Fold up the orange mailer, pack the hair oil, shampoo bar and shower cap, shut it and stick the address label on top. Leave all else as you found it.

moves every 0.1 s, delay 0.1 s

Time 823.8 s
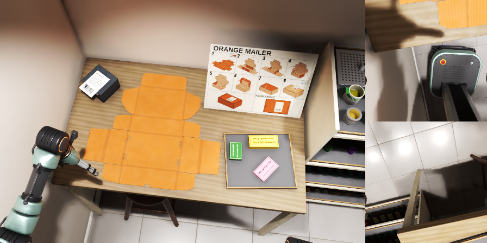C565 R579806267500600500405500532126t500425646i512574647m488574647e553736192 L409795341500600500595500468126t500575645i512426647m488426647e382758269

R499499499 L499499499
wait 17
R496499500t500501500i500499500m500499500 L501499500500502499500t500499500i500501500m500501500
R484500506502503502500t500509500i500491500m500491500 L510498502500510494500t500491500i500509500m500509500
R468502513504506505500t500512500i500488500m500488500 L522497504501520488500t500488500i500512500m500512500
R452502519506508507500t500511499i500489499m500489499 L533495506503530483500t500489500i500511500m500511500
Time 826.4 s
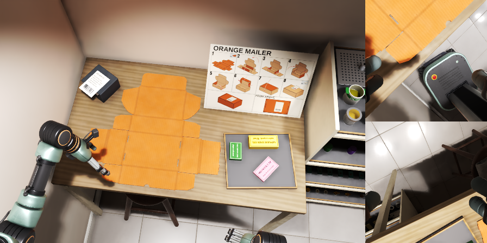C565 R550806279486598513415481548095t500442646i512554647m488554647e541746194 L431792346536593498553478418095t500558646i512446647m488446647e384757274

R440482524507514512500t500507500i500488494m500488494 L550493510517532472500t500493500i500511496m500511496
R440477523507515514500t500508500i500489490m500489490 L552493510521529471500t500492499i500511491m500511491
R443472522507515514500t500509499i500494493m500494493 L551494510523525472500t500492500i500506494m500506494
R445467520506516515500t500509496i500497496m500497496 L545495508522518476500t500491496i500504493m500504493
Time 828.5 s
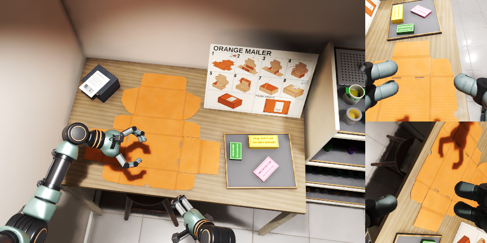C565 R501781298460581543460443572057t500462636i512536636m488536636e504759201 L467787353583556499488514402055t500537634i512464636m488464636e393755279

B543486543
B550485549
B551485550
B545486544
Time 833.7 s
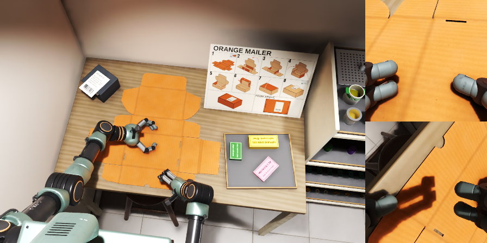C565 R488837335452581534446443562057t500462636i512536636m488536636e505788238 L473846390582555516509514401055t500536633i512464636m488464636e411772315

hold
Lt500504503
R501500501 Lm500501500
R501500502 Lt500505503
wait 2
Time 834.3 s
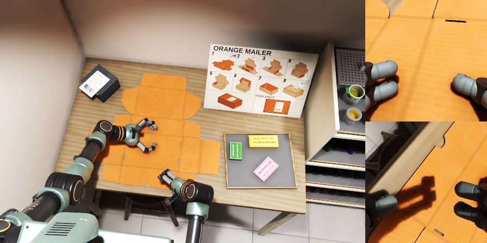C565 R488837336452581534446443562057t500462636i512536636m488536636e505788238 L473846390582556515509514401054t500536634i512464636m488464636e411772315

Lt500506504
hold
R500502501
R499509502 L499511497
R499515502 L499513496t500506503
R500515502 L499514496t500506503
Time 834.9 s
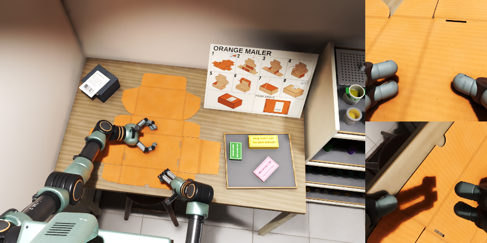C565 R488838336452581533446443562057t500462636i512536636m488536636e505788238 L473846390582555515509514401055t500536634i512464636m488464636e411771316

R501512502 L499515496
R501506503
R500502505 Lm500500501
R500502507
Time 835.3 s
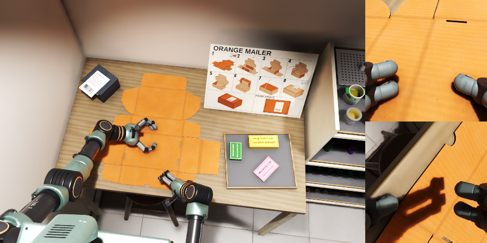C565 R488843336452581534446443561056t500463635i512536636m488536636e506788239 L473846391582555515509514401055t500537634i512464636m488464635e411769318

R501502509 Lt500505503
R502501509 Lm500499501
R502501509
Rt500499501
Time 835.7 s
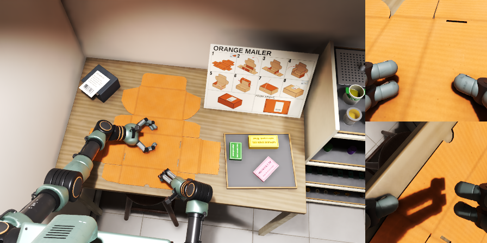C565 R488843338452581533446443562056t500463635i512536636m488536636e506789241 L473846391582555515509514401055t500537634i512464636m488465635e411769318

R502501508
R501500508t500500502
R501498508t500500502 Lt500505502
R502496507
